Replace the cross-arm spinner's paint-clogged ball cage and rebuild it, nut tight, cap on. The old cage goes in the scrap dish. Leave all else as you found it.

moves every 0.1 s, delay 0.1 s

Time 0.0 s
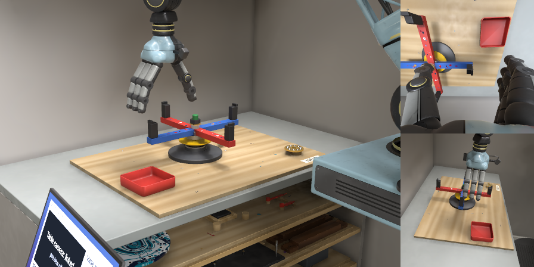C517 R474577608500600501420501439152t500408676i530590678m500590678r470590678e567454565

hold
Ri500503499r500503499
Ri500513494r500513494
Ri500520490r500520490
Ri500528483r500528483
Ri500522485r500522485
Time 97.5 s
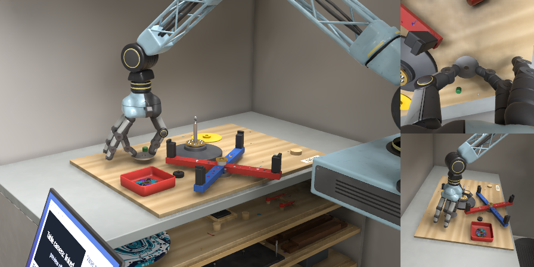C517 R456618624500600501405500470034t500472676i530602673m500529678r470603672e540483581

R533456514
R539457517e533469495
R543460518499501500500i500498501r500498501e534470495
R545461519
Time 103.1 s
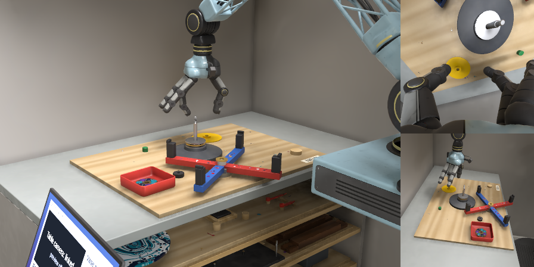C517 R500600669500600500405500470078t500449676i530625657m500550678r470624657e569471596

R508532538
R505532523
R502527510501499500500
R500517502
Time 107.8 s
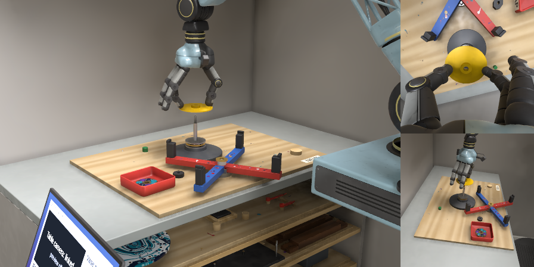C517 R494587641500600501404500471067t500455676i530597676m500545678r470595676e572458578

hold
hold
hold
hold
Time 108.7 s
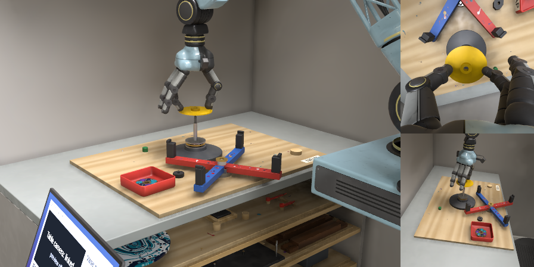C517 R494589640500600500404500470067t500455676i530597676m500545678r470595676e571459579

R500517500
R500516500
R500514500
R500510500
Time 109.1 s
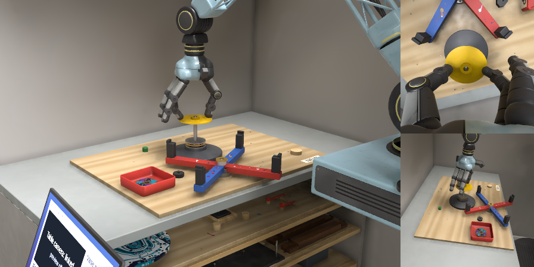C517 R494596640500600500404500470067t500455676i530597676m500545678r470595676e569461581

hold
R500501500
hold
hold
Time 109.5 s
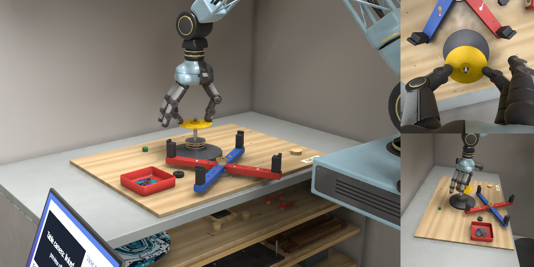C517 R494599640500600500404500470067t500455676i530597676m500545678r470595676e568462582

hold
R500508500
R500516500
R500525500
R500526500
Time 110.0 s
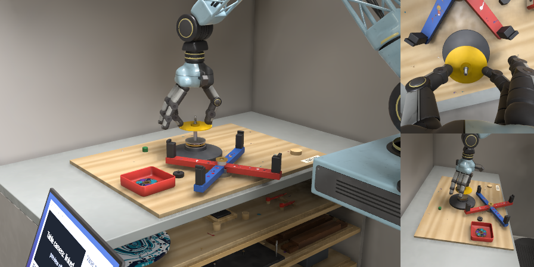C517 R494602640500600500405500470067t500455676i530597676m500545678r470595676e567463583

R501522500
R501517500m500474494
R501510500t500511498i500507496m500481496r500507496
R500504500t500501499i500519488m500495499r500519489
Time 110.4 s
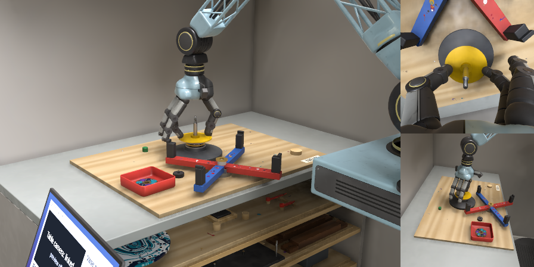C517 R494611640500600500405500470067t500455676i530597676m500545678r470595676e564467586

Rt500494500i500521487m500505500r500522486
Rt500493500i500516489m500507500r500517489
Rt500492500i500512490m500508500r500512491
R501499500t500493500m500504500r500508494
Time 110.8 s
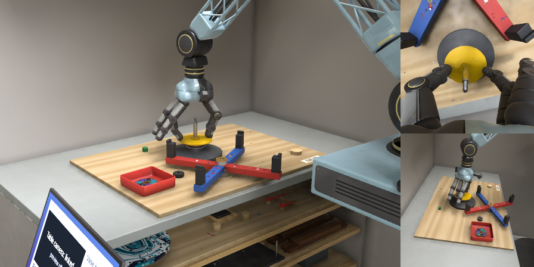C517 R494612640500600500405500470073t500451676i530617663m500547678r470616664e564468586

Rt500495500m500501500r500506495
hold
Rt500501500
R500495500t500499500m500502500
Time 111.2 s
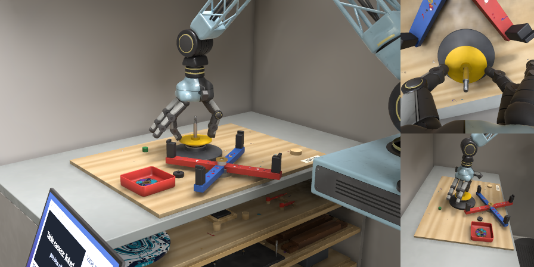C517 R494612640500600500405500470083t500445676i530624657m500551678r470624657e564467586

R500485500
R503476494500493500500t500504500m500496500
R508473483500481500500t500505500e516481486
R514480471500468500500t500505500m500495500
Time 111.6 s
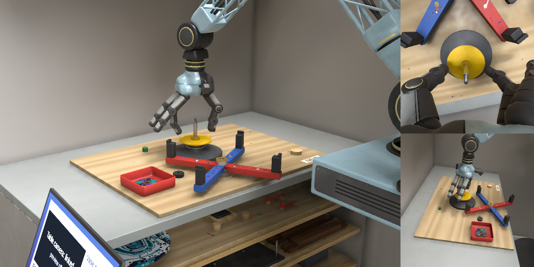C517 R495605639500600500406500465081t500446676i530625657m500550678r470625657e566465585

R518489462500459500500t500505500m500495500
R521498459500454500500t500505500m500495500
R522501457500452500500t500505500
R521501457500452500500t500502500i500499501m500496500r500499501
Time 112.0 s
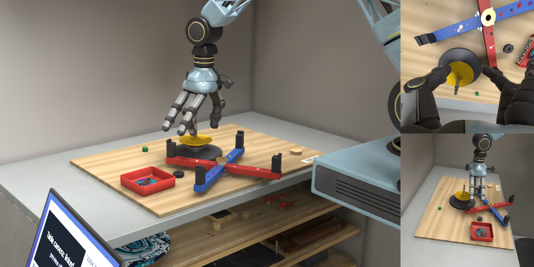C517 R502601624499600500441500419070t500452676i530625657m500545678r470625657e575457579

R521500457500453499500t500507499i500496504m500489498r500495504
R520501459500455499500t500501500i500500501m500499500r500501500
R520502460499457499500t500501500i500501499m500502500r500501499
R516506468499465500500m500505501
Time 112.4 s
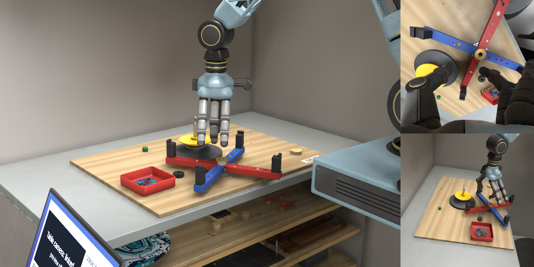C517 R510602607500600501502501400060t500456675i530624658m500539677r470623658e584451575

R510512481499478500500i500502498
R504514491499490500500i500504496
hold
hold
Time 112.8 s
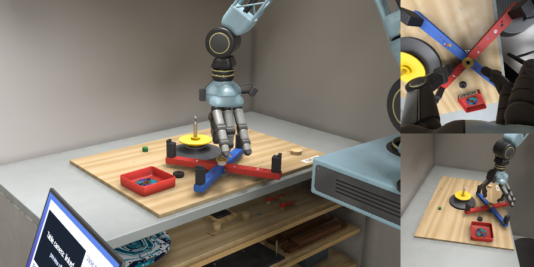C517 R514606600500600500530500405064t500455676i530622659m500542678r470624657e587450575

R501499500500500500500i500503498
hold
hold
hold
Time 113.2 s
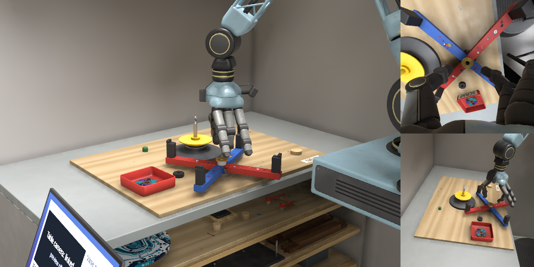C517 R514606600500600500530500405064t500455676i530624658m500542678r470624657e587450576

hold
R500508500
R500516500500501500500
R500524500
R501527500500501500500
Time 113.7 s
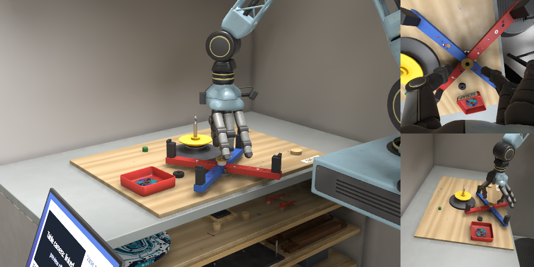C517 R514609600500600500530500404064t500455676i530625657m500542678r470624657e585451577

R501528500500501500500
R500527500t500502500m500498500
R500521500t500505500m500495500
R500514500
